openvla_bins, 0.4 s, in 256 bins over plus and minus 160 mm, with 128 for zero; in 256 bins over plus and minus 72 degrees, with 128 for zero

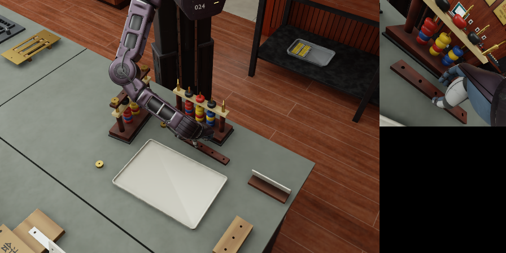R 40 54 1313, 1 66 75, 61 -60 52, 35, tips 13 16 105, 20 63 105, 5 63 105, -8 34 56, -18 33 50. Base. Camera 1061, -1 -66 -75

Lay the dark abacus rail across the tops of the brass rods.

127 140 142 128 128 128 111 128 128 128 128 128 128 128 128 128 128 128 128 128 128 128 128 128 128
